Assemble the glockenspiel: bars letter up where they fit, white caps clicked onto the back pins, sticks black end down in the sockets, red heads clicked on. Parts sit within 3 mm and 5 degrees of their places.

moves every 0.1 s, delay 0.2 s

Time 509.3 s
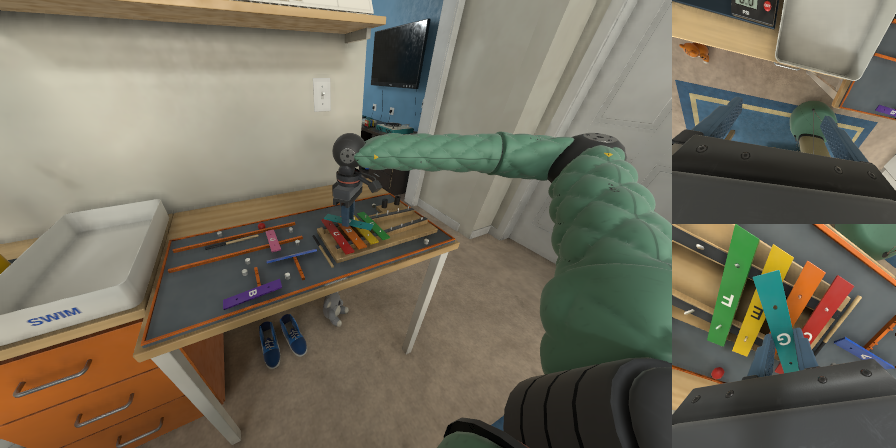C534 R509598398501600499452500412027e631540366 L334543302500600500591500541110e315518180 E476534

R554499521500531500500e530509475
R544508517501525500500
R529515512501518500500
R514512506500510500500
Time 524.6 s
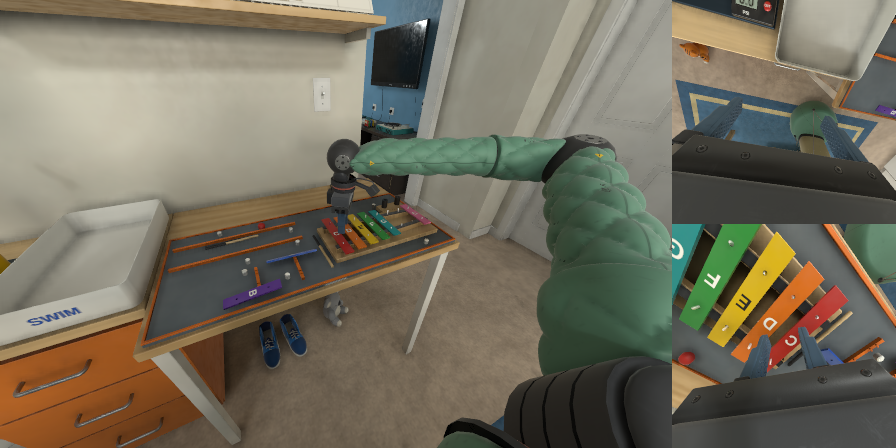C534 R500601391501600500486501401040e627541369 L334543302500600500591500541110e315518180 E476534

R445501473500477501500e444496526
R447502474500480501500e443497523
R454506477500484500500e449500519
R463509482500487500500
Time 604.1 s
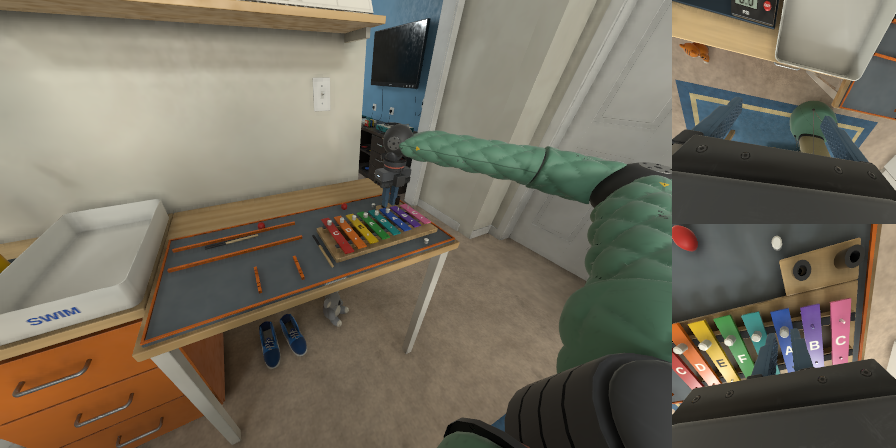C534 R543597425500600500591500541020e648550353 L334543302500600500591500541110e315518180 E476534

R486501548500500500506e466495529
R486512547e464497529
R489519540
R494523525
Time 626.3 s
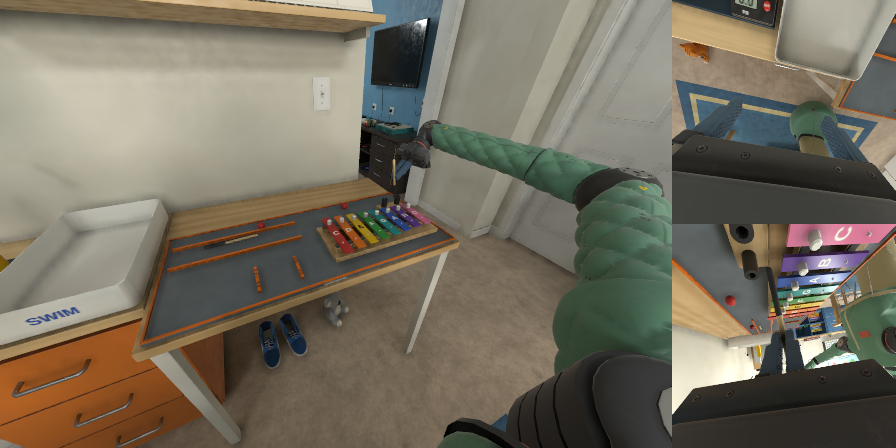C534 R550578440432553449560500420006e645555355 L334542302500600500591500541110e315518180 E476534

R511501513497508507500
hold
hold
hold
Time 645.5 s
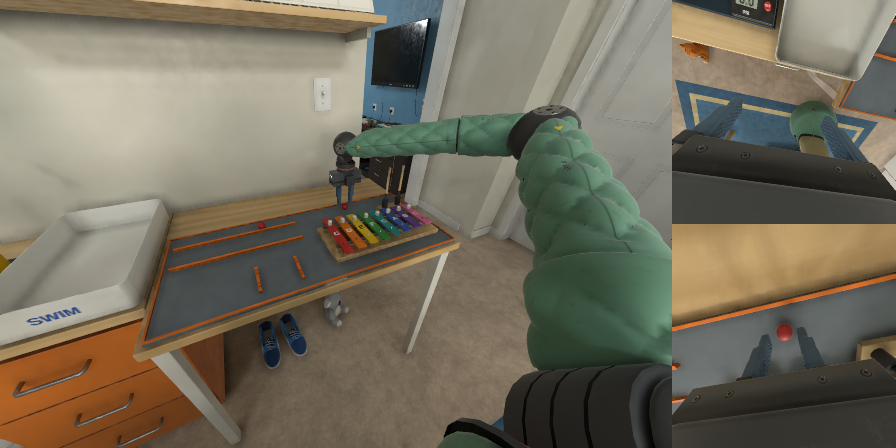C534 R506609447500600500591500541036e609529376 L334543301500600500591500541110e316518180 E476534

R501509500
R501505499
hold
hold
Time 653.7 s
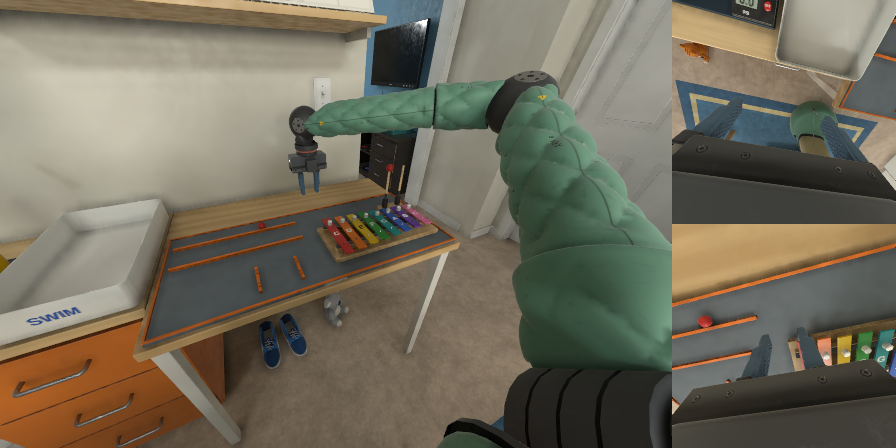C534 R472588423501600500591499541037e590514380 L334543301500600500591500541110e316518180 E476534

R444521483e443509512
R445521483e444511510
R455521486e452514508
R469519490e463514506
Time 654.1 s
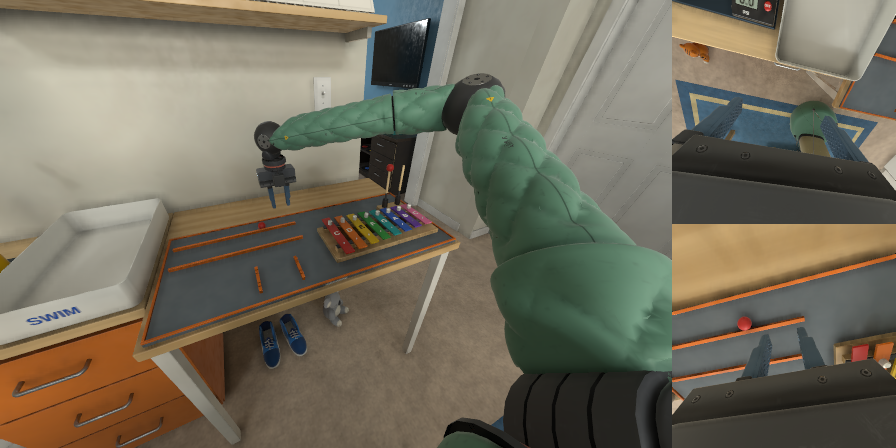C534 R449597416501600500591499541037e569516384 L334543301500600500591500541110e316518180 E476534

R485514495e478511504
R495505498
hold
hold
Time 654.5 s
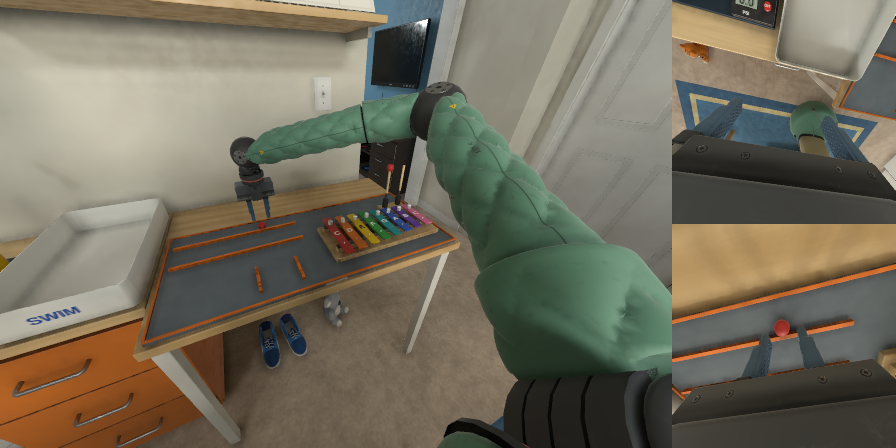C534 R434605412501600500591499541037e555519386 L335543301500600500591500541110e317518180 E476534

R500508499500500501500
R500516500
R501518500
R501513500
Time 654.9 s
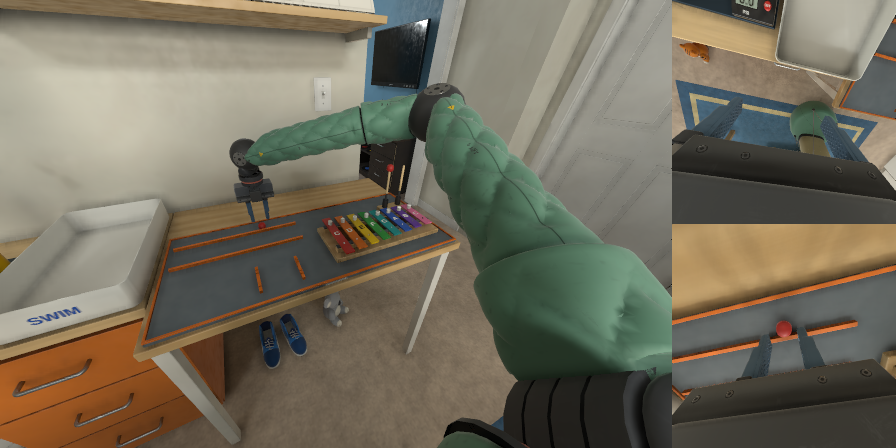C534 R433607412500600500591500541037e554520387 L335543301500600500591500541110e316518180 E476534

R501509499
R501506499
R501503499
hold
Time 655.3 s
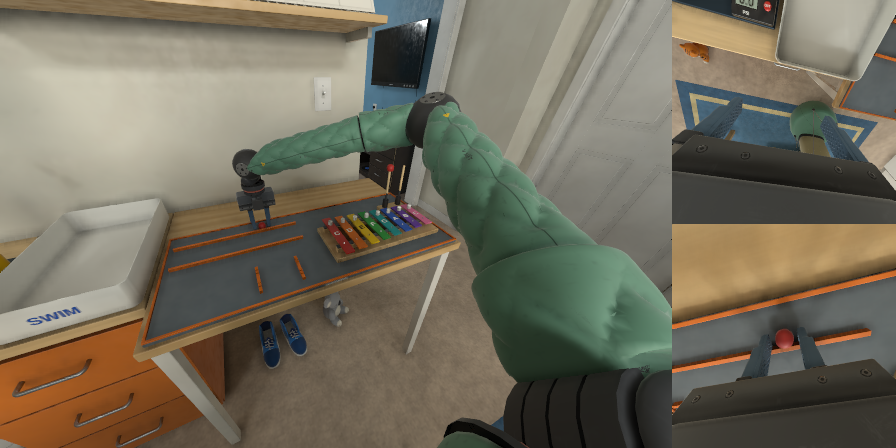C534 R433613412500600500591500541037e554524388 L335543301500600500591500541110e316518180 E476534

hold
R501498500500500500463
hold
hold
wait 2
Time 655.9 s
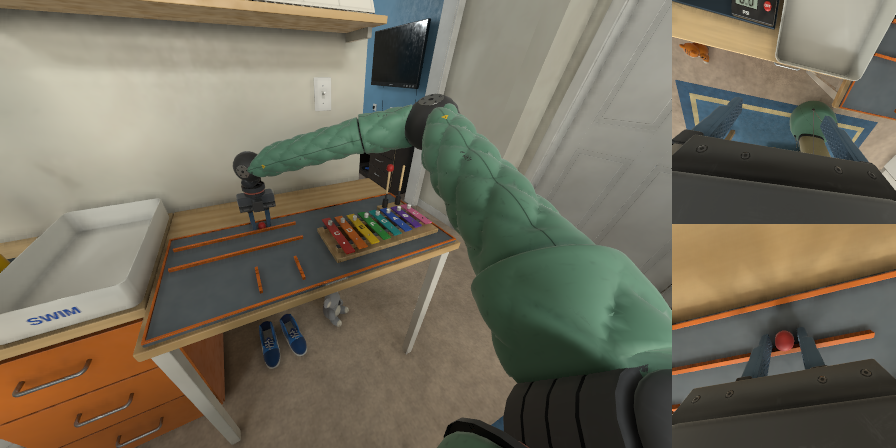C534 R433615412500600500591500541037e554524388 L335543301500600500591500541110e316518180 E476534

hold
hold
hold
hold
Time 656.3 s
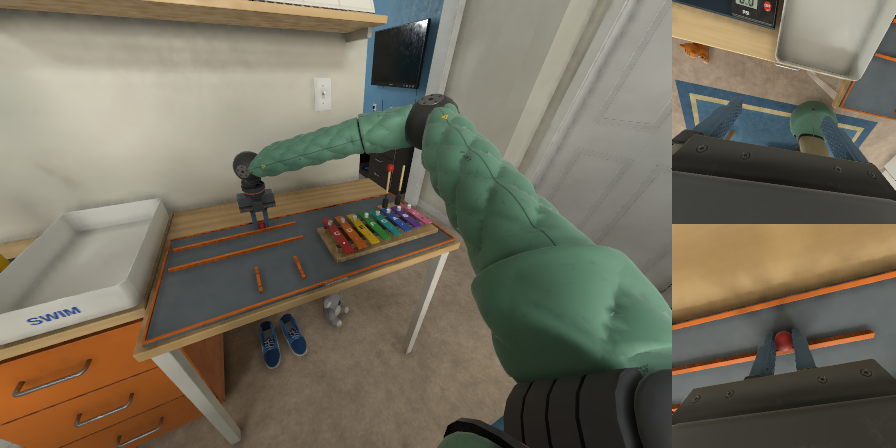C534 R433615412500600500591500541023e554524388 L335543301500600500591500541110e316518180 E476534

hold
R501489499
R503480500e497493498
R514472503e508490497
R527471507e520489496
R542471512
R551473515
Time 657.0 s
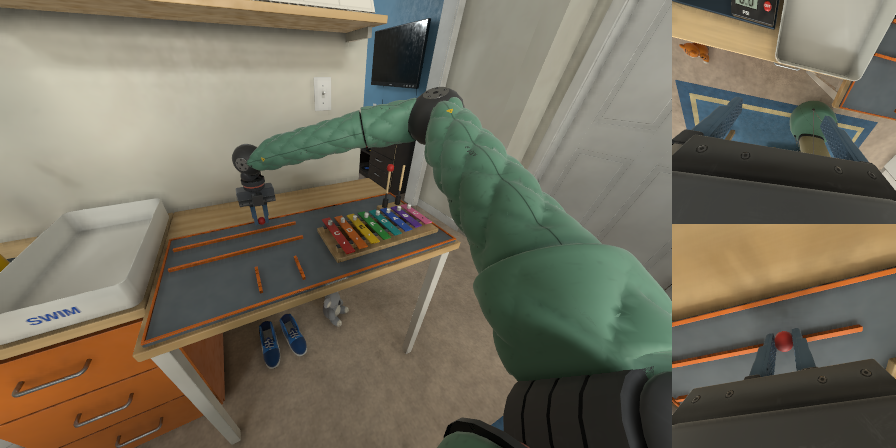C534 R435608412500600500591500541023e556521387 L335543301500600500591500541110e317518180 E476534

R557474517
R557475517e544497491
R557475516e542495489
R557475516e540498489
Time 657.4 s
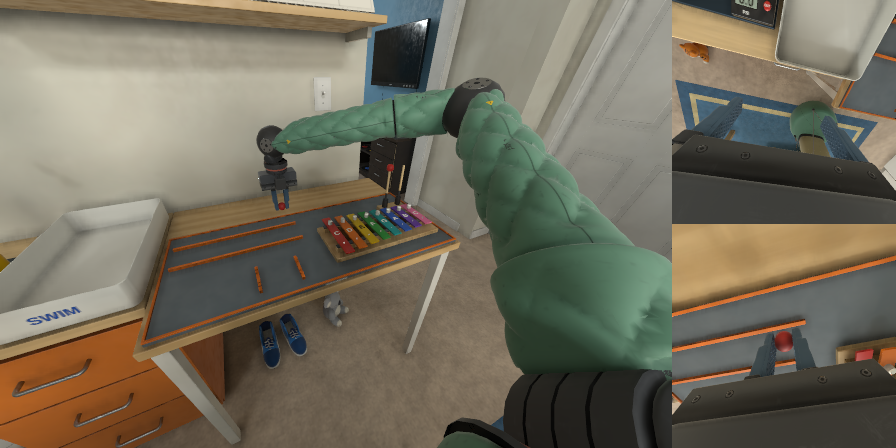C534 R455597418499600500591501541023e575517384 L335543301500600500591500541110e316518180 E476534

R556476516e540501488
R558476517e539502487
R557475517e537502486
R557475517e535501485
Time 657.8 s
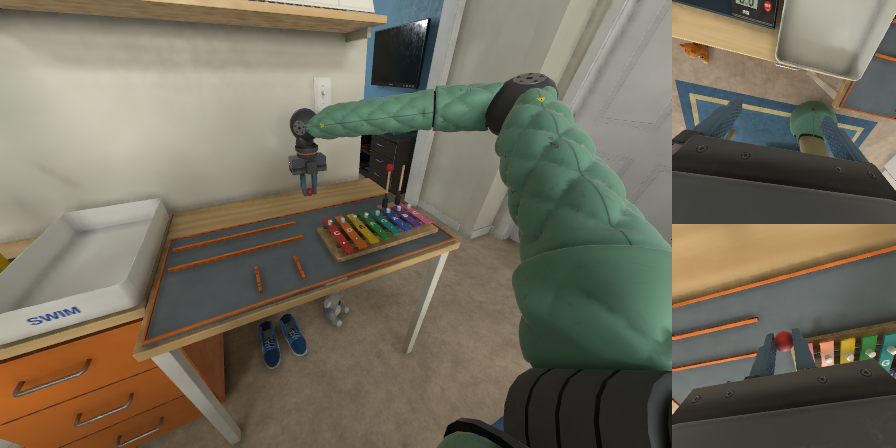C534 R478587426499600500591501541023e595515378 L334543301500600500591500541110e316518180 E476534

R556476516e531503486
R558475517e532505485
R558475517e529505485
R558475517e527505485
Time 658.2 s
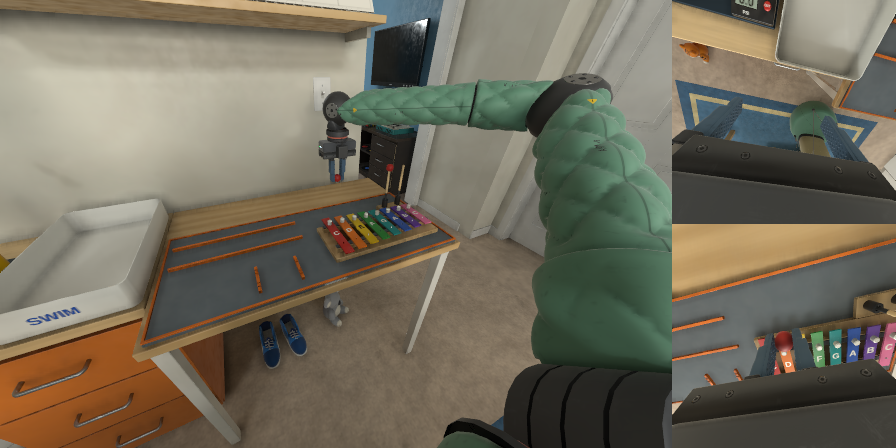C534 R501577433499600500591501541023e612516371 L334543301500600500591500541110e316518180 E476534

R557475516e524505486
R557476516e522505487
R557478517e519504488
R559481518e519506488
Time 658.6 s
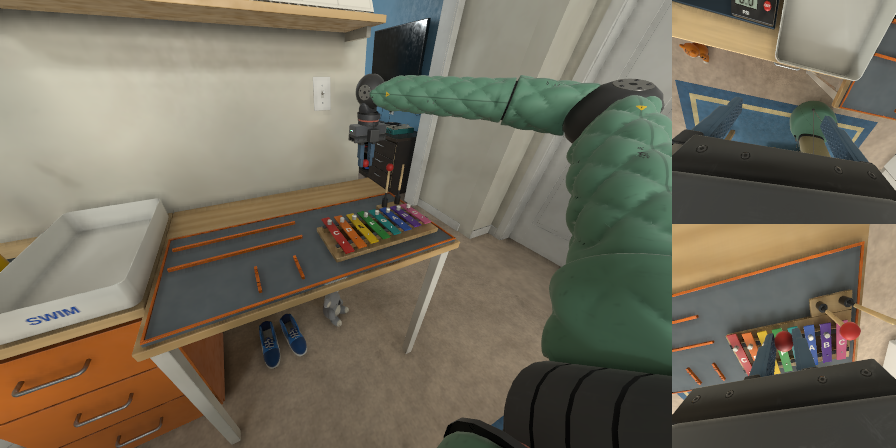C534 R525567440499600500591501541023e626518363 L334542302500600500591500541110e315518180 E476534

R558491517e518509489
R552503515e515512492
R535516510e510512495
R519522505
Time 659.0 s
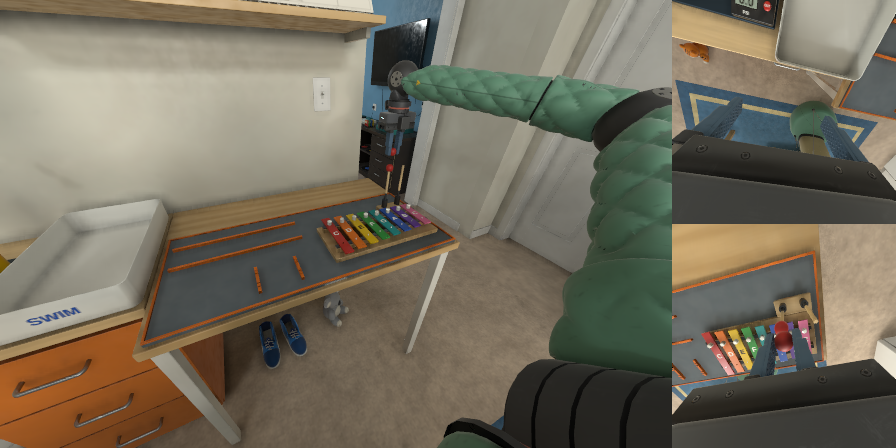C534 R549560448499600500591501541023e636521357 L334543302500600500591500541110e315518180 E476534

R506516501
hold
R500498498
R500498498
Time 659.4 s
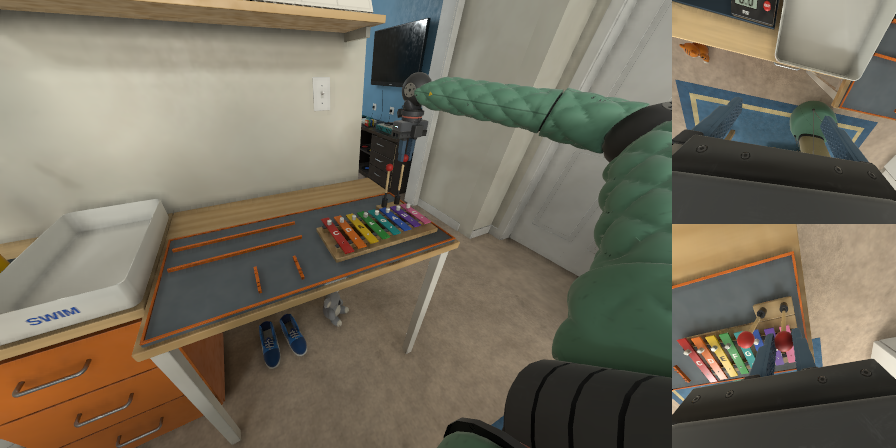C534 R559568451500600500591500541023e640525354 L334543302500600500591500541110e315518180 E476534

hold
hold
hold
R499498499
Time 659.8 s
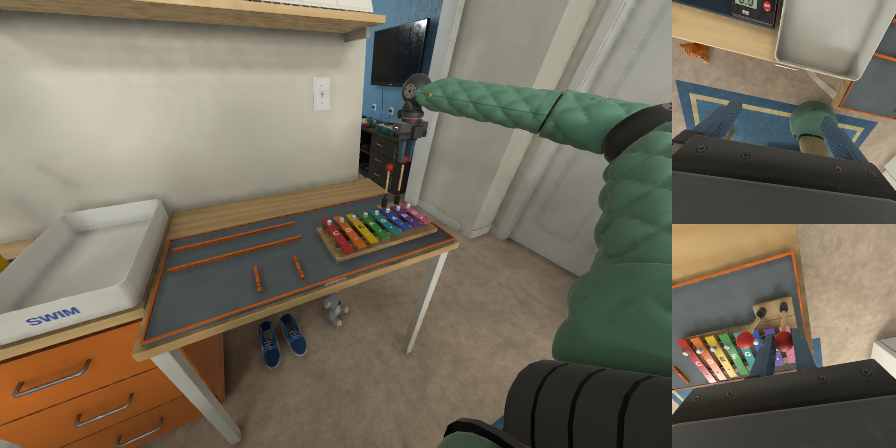C534 R559568451500600500591500541023e640525354 L334543302500600500591500541110e315518180 E476534

hold
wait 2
R500500499
R501502499
R501504499
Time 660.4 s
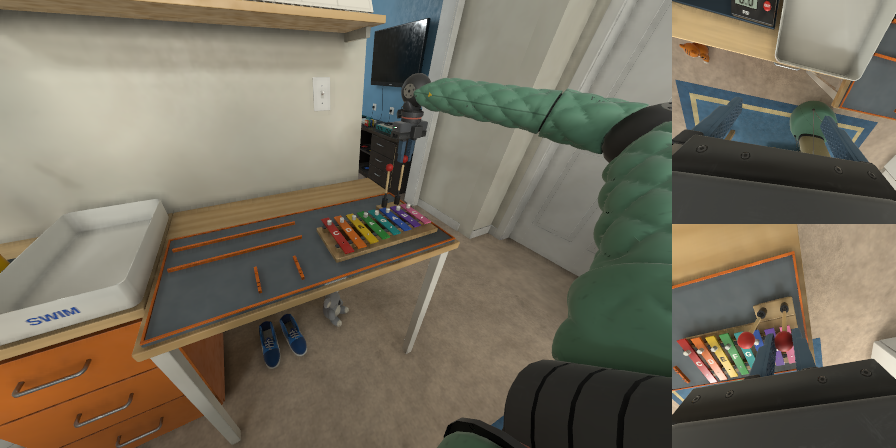C534 R558568451500600500591500541023e640525355 L334543302500600500591500541110e315518180 E476534

R500505499
R500505499
R500504499
R500504499
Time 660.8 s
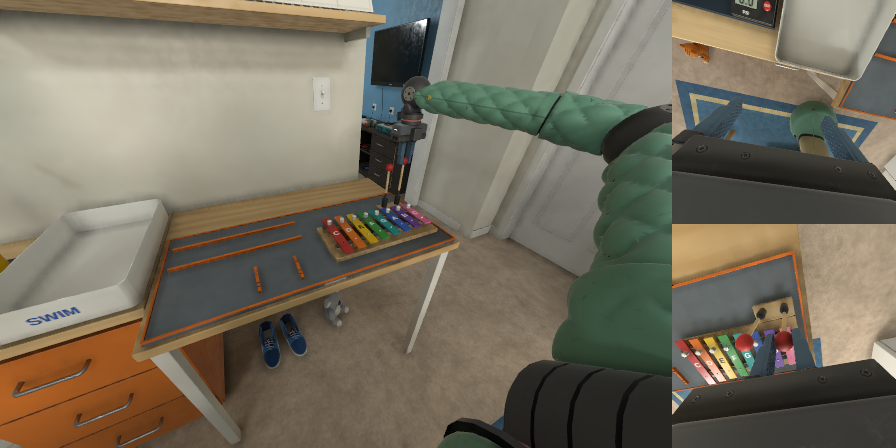C534 R558570451500600500591500541023e640526355 L334543302500600500591500541110e315518180 E476534

R500504499
R500505499
R500507499
R501508499
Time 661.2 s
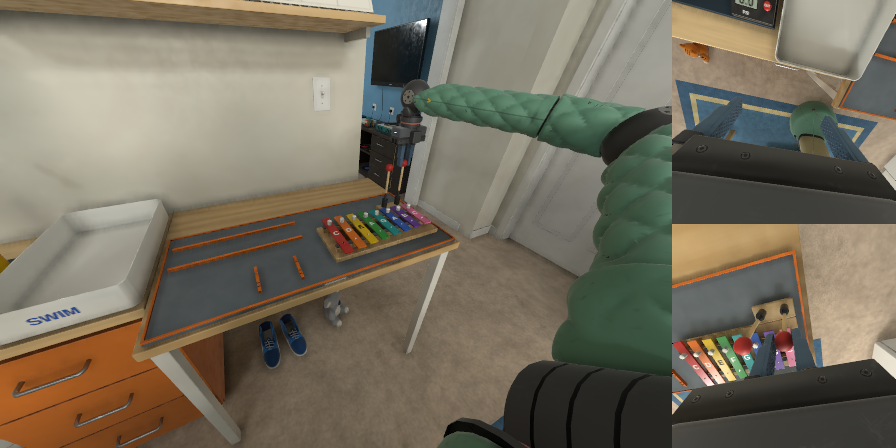C534 R558572451500600500591500541023e641527355 L334543302500600500591500541110e315518180 E476534

R501508499
R501509499
hold
R501504499
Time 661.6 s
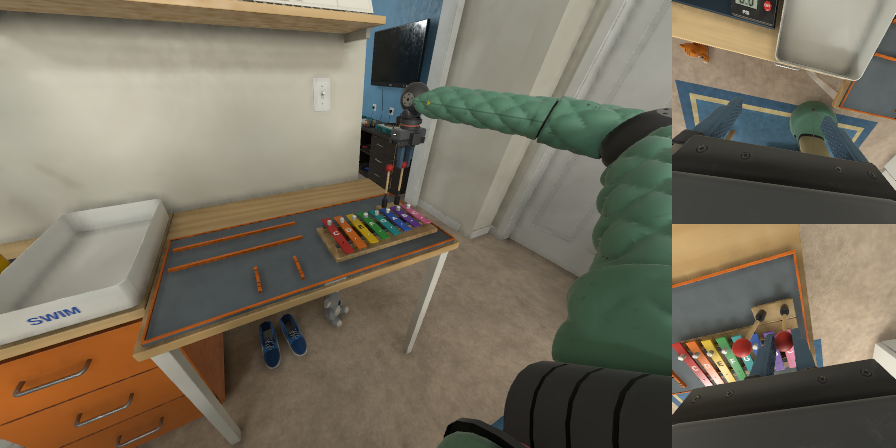C534 R558573451500600500591500541023e641528355 L334543302500600500591500541110e315518181 E476534

R501501499
R501499499
hold
hold
R501499498500500500510
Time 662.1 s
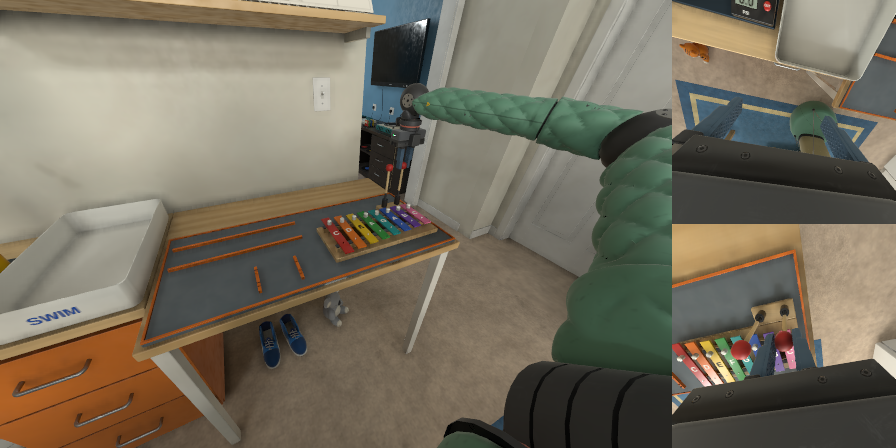C534 R558574451500600500591500541023e641528355 L334543302500600500591500541110e315518180 E476534

hold
hold
hold
hold
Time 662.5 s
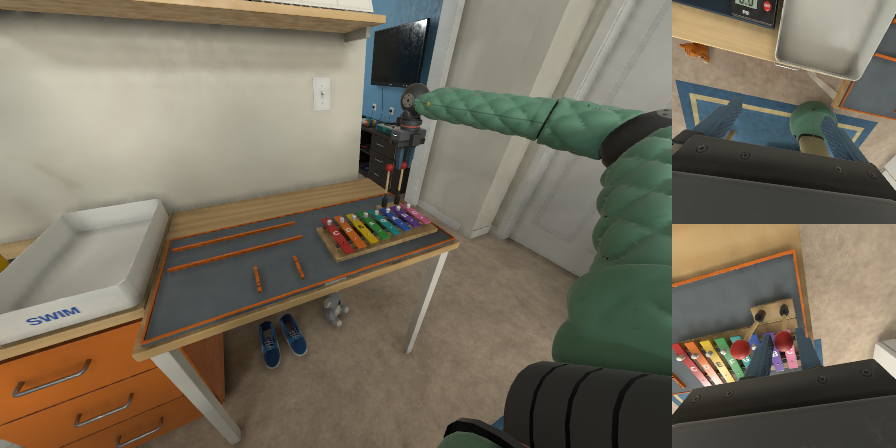C534 R559574451500600500591500541033e641528355 L334543302500600500591500541110e315518180 E476534

R500491499
R500481499e493490503
R500474498
R500470498
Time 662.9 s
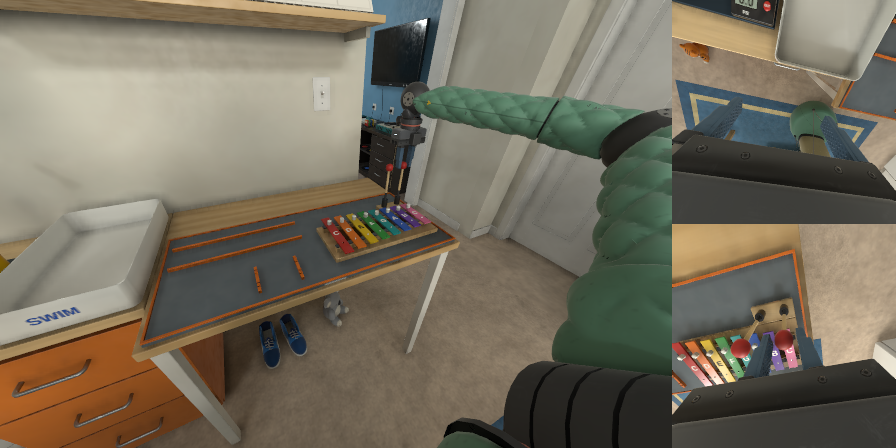C534 R559572451500600500591500541033e641528355 L334543302500600500591500541110e315518180 E476534

R503464494
R506459487
R510462476
R514468468e514498486
